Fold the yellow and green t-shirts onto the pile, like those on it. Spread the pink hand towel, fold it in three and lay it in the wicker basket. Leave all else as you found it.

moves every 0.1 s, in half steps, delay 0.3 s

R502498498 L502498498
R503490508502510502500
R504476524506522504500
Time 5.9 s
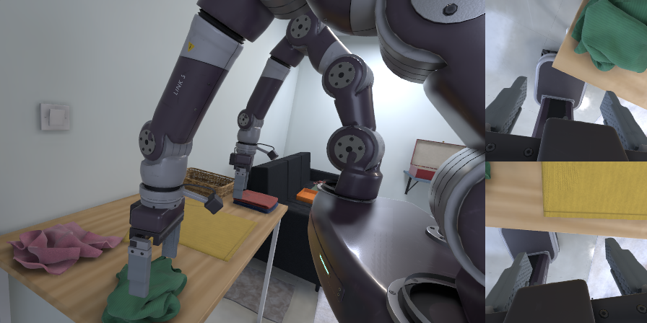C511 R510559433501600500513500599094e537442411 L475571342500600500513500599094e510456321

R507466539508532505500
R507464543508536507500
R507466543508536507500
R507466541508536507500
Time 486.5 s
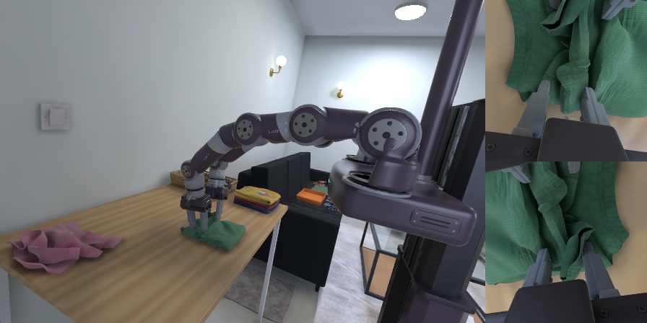C511 R486606476503596472408513536040e538509477 L476606450517598508592487464041e513507415

R498476502503500508500 L496474500503500508500
R502460500499500512500 L500460496505500512500
R506446502495500518500 L502448494507500517500
R514436505493500520500 L507436490507500519500
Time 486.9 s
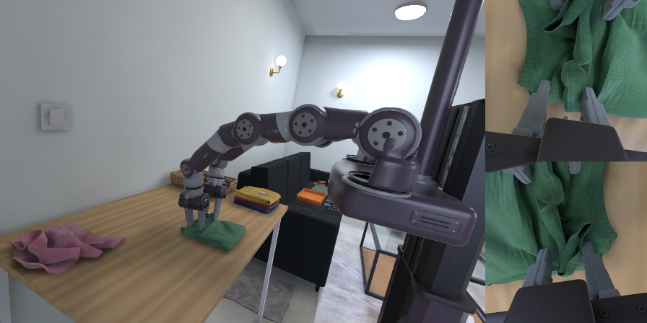C511 R484604477498597474407508537040e537504477 L474604451513599510593491463041e513502415

R518434507493500518500 L509434489507500517500
R514454505 L507454490
L504482494502500502500
hold
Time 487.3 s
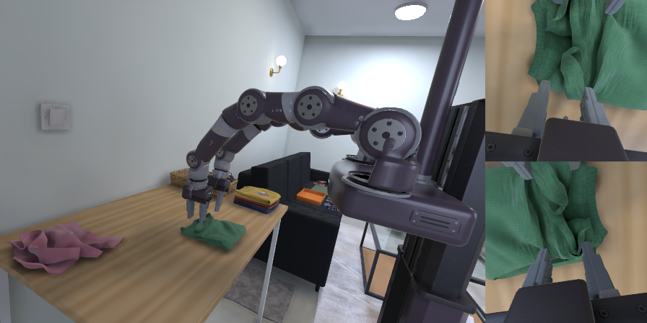C511 R485593477487595471407498537040e539485481 L474593449501599514593504463041e514483414

R500500498500500500500
hold
hold
hold
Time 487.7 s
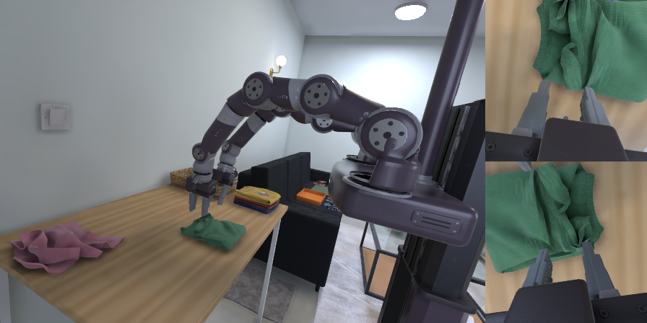C511 R486590478485594470407497537040e539483481 L475589449499599516593507463041e515480414

hold
R508494505502500506520 L508498501498486500540
R517490511503500514500 L516498501496472498540
R523486516505500518500 L522498502496466498540
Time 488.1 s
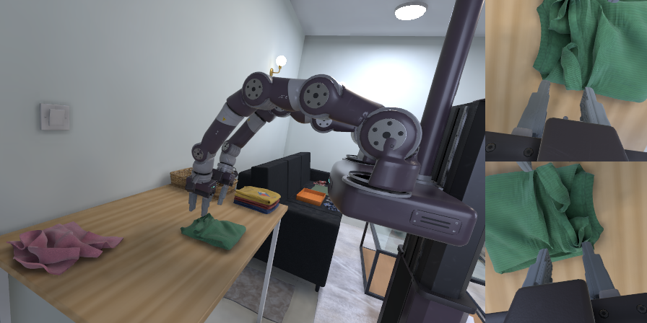C511 R486589478484594470407496537040e539483481 L475589449499599516593507463041e515480414

R525486516507500519500 L524496504496464498515
R523486516507500517500 L524498502496464496500
R523488514505500516500 L522498502496466496500
R523488514505500516500 L522498500494466496500
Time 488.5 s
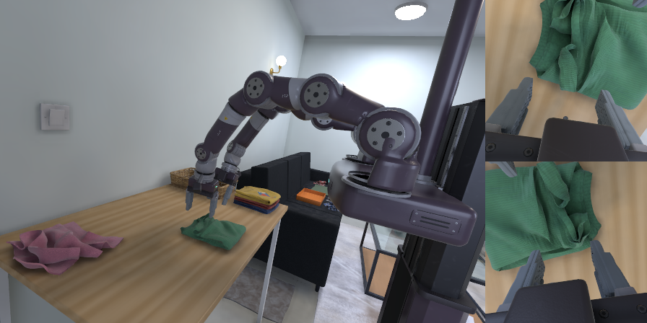C511 R489588480475593472408486536060e541476483 L478589449497599513598505482086e517478416

R525486516507500519500 L522498502494466498500
R523486516507500519500 L522498502496466498500
R523486516507500517500 L522498502496466496500
R523488514507500517500 L522498500496464496500
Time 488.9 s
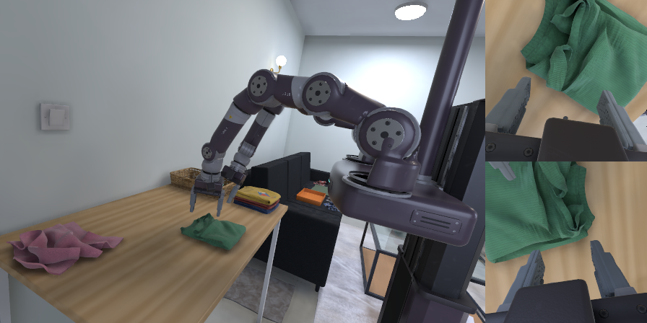C511 R494585484464590476410474536060e544470486 L482589450497600509600502507085e519477418

R523488514507500517500 L522500500496466498500
R525490514509502517500 L522504502498466498500
R527492512511502517500 L520508505498468498500
R529492510511504515500 L520512505498468498500
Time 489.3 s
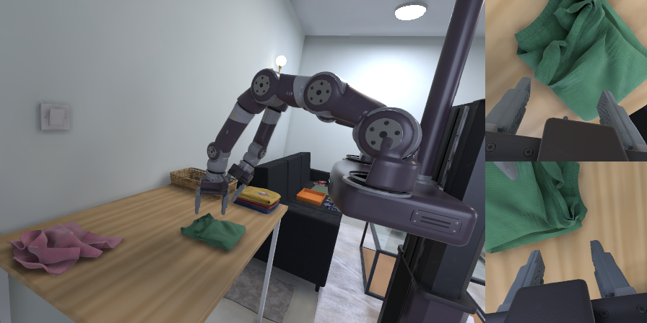C511 R498583487453586480414462535060e547467489 L486589450498600506595500532085e521476420

R529494510513506515500 L520512505498468498500
R529494510513506515500 L520512503498468498500
R529496510513504515500 L520512503500468498500
R531496508513504513500 L520512505500470498500
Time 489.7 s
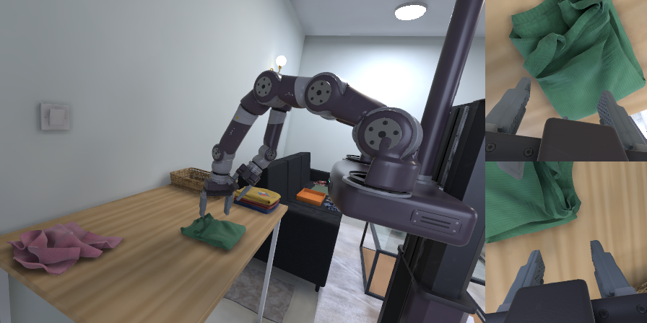C511 R504581490444581487420450534060e549466491 L490592452498600503585500553085e523477423

R531496508513506513500 L520512505498470498500
R531494508513506515500 L520512505498468500500
R531494510513506515500 L520512505500468500500
R531494508513506513500 L520512505500468498500
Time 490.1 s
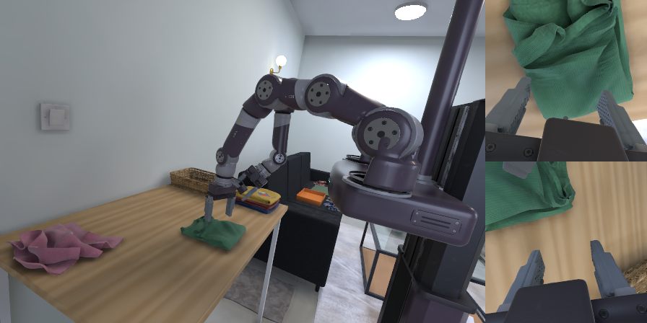C511 R510581492435576496427439531060e550468493 L494594453499600502570499571085e524479425

R532496506513506513500 L520512503498468498500
R530498504513506515500 L518512503498468498500
R530500502513508515500 L518514505500472498500
R528504500513510513500e498544494 L512528503500482500500e502510506
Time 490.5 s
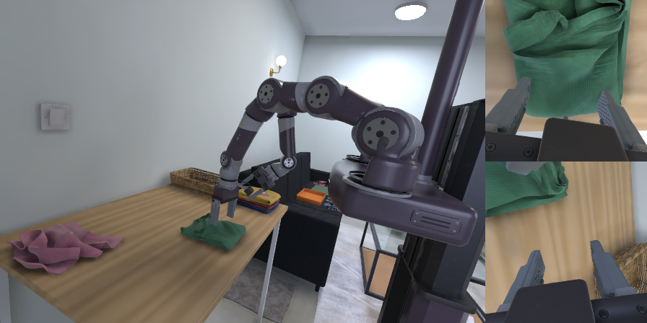C511 R516580494428569505435430528060e550472495 L498597455499600501552500586085e526482427

R528506498513510513500 L506542498
R526506496513510513500 L502544496
R528506496513510513500 L500536500
R528506496515512513500 L500526498
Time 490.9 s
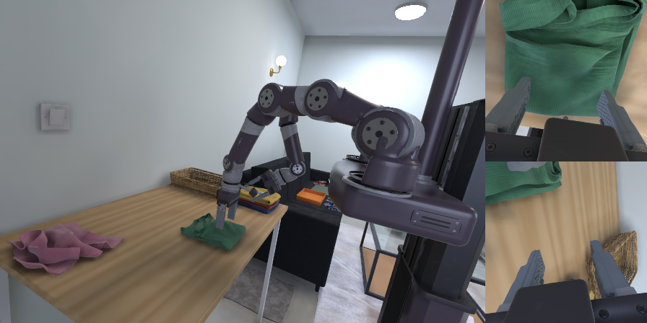C511 R522580495422561516444421525060e550481495 L501602456500600500536500593085e526486429

R530506496515512513500 L500516498
R528506496513510513500 L500508498
R526506496511510513500 L500504498
R518504497
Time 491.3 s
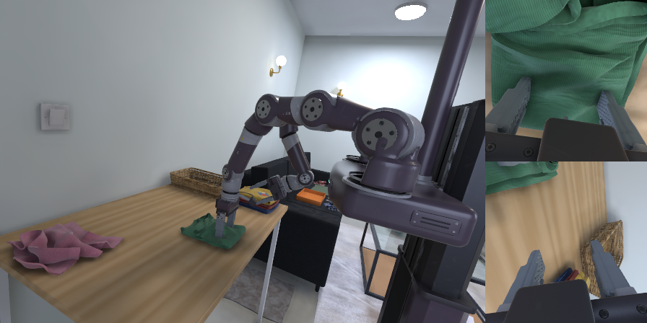C511 R528582495419551527453414521060e547493492 L501609456500600499537501593085e526492430

R508500499504502502500
L502502498
R500498498
hold
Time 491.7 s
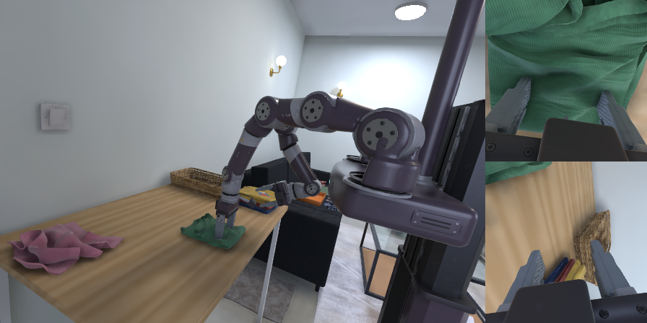C511 R532583494417544535460410518060e547500489 L501610456500600500537500593085e525492430

L513502491
L527502486
L535502482
L537502483500502498500
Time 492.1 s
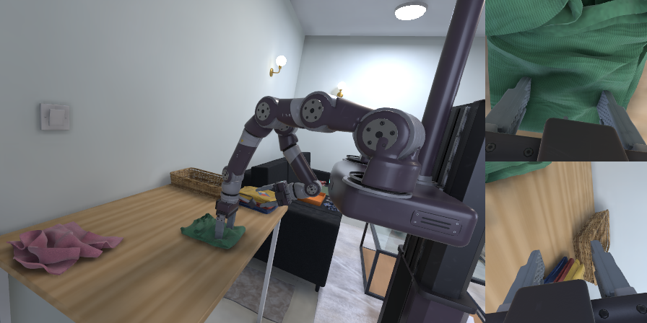C511 R532583494417544535460410517060e547500489 L501610455500600500537500593085e526492430

L537500483
L535502481
L535502481
L535502481
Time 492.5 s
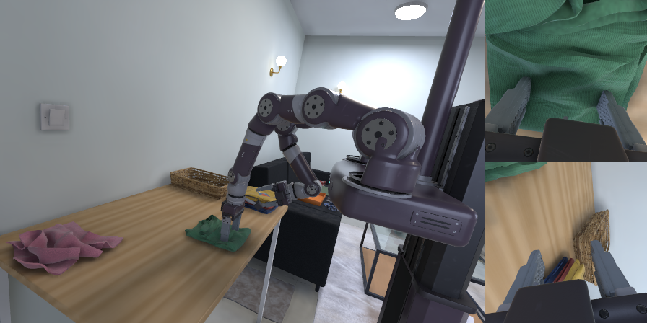C511 R532583494417544535460410517060e547500489 L508610453500600500537500593085e528489431

L537502483500502500500
L537502483
L537502481
L535502481498502498500
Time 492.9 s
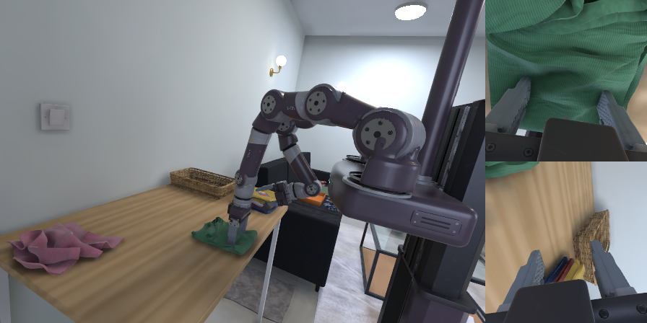C511 R532583494417544535460410517060e547500489 L514610450499600500538500593085e530487432

L535502482
L535502482
L525502486
hold
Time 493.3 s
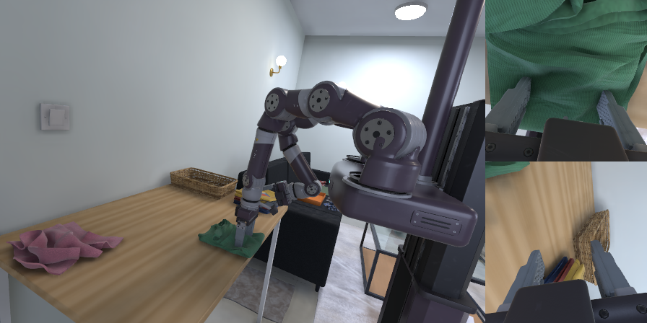C511 R532583494417544535460410517060e547500489 L521610447500600500539500592085e533485433

hold
hold
hold
hold
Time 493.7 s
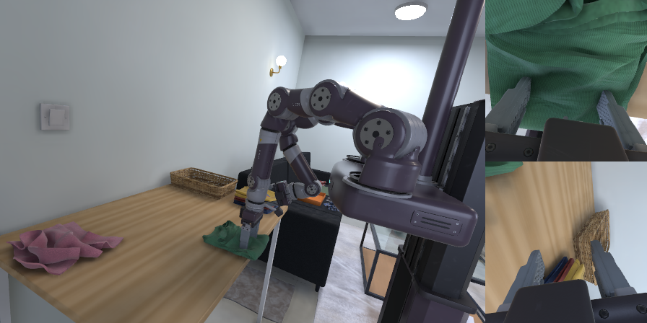C511 R532583494417544535460410517060e547500489 L524610446500600500539500592085e534484433

hold
L502462496
L500426496500502500500
L492424495502514502500
L487444491504528506500
L481454491506536506500
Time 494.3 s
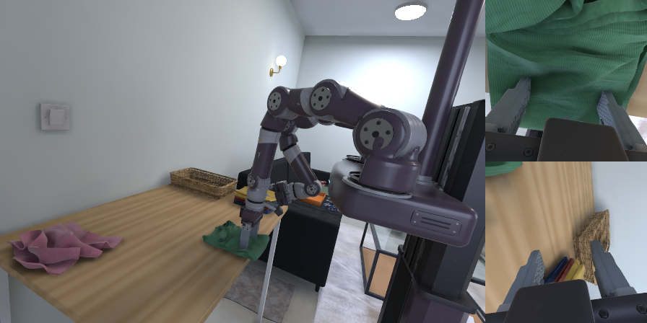C511 R532583495417544535460410517060e547500489 L524605446500600500539500592085e534478432

L481456491506536506500
L481456491505536508500
L483456491505536508500
L483458491505536508500
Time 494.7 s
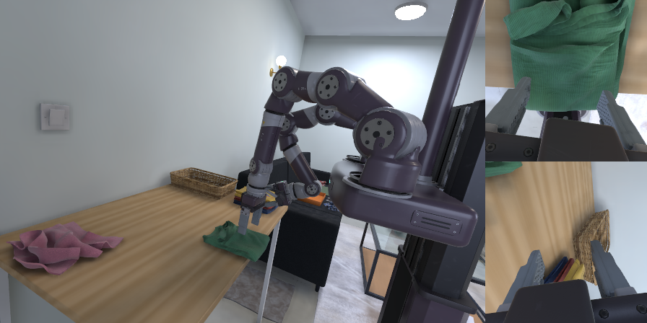C511 R532583494417544535460410517060e547500489 L520594445496600504556499583085e534468428

L481460491505534508500
L479466490508530505500
L479472490510528503500
L477478490510528499500
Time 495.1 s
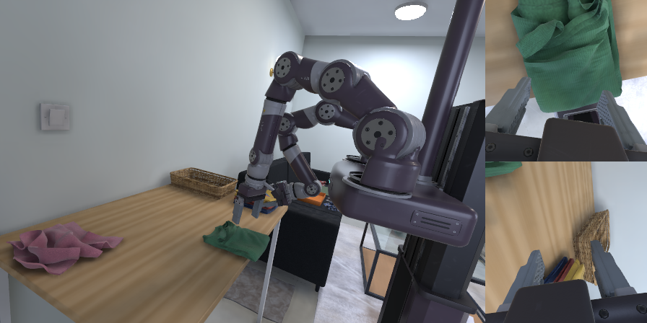C511 R532583494417544535460410517060e547500489 L517585443492599509576500565085e534460423

L475478490510530499500
L475474488510532501500
L475474486512534501500
L475474486512534501500
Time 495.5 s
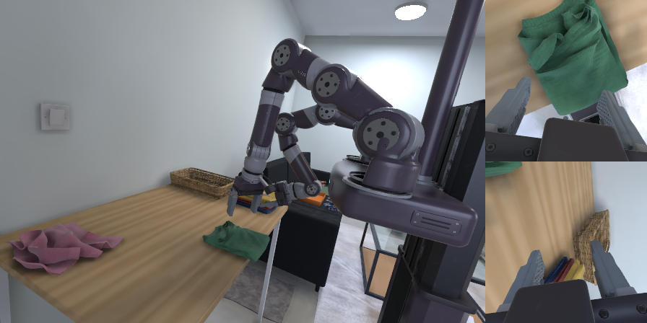C511 R532583494417544535460410517060e547500489 L512580441492598518588498548085e529455418

L473474488512532503500
L473474488512532503500
L475474488512532503500
L475474488512532501500
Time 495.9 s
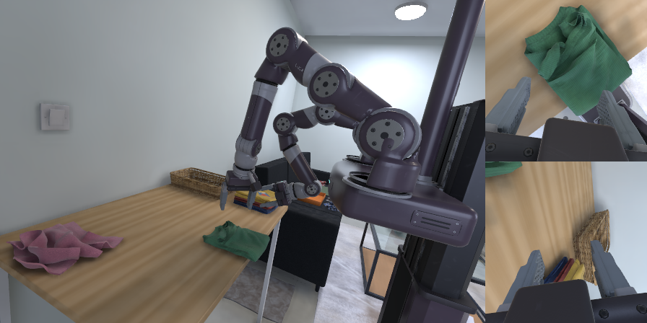C511 R532583494417544535460410517060e547500489 L506574439497596527597496526085e525452410

L475474488512532501500
L475474486512532503500
L475472486512532503500
L475472488512532503500
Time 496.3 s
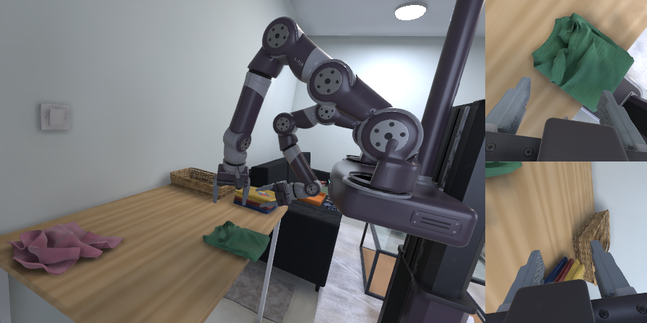C511 R532583494417544535460410517060e547500489 L501570437502594535600496505085e522451404

L475474488510532503500
L483480491508524501500
L492490493504512500500
L500496498
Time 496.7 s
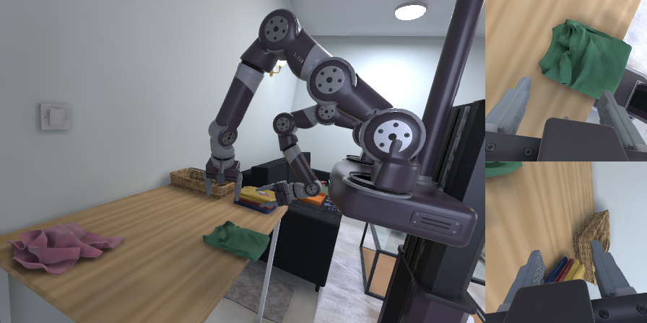C511 R532583494417544535460410517060e547500489 L495564434509591541598498482085e519450397

hold
L502498500
B498503500
B493510500
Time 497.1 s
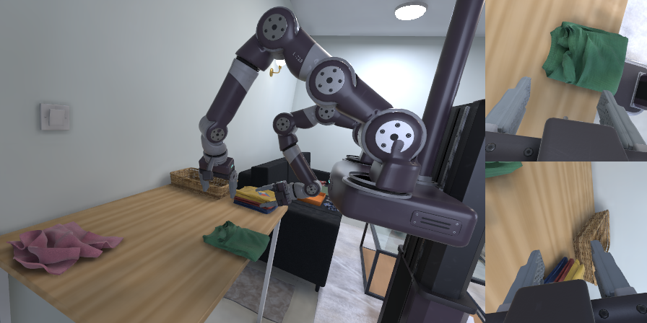C511 R532583494417544535460410517060e547500489 L493562433513589543596500471085e518450395

B485521499
B478533499
B472543499
B467549499
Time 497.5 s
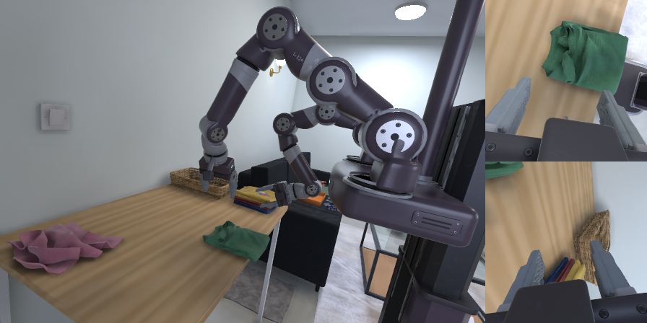C511 R533584492417544535460410517060e548500484 L493562431513589543596500471085e519450390

B464552498
B464553498
B466551499
B469546499
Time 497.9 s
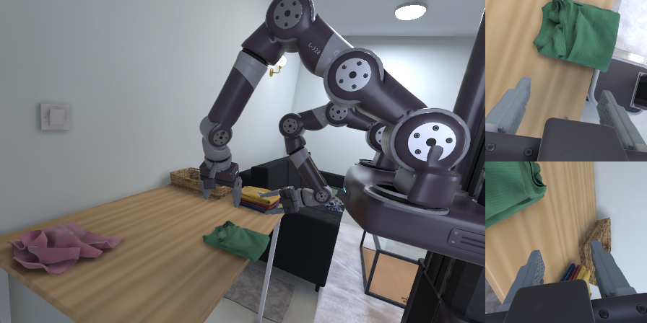C511 R538583470417544535460410517060e553500461 L498562408513589543596500471085e524450367

B474538499
B480529499
B488518500
hold
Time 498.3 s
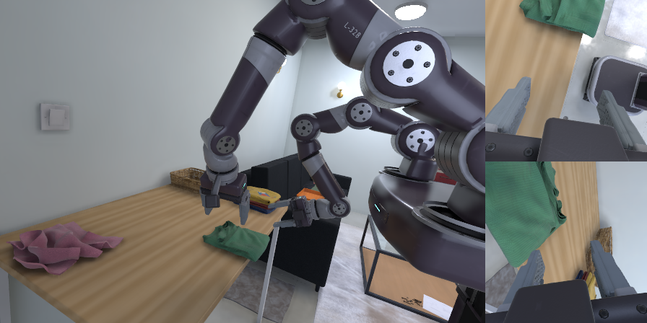C511 R543583446417544536460410517060e558500439 L503562385514589543595500470085e528450345

hold
L500500506500500500500
L502498500
hold
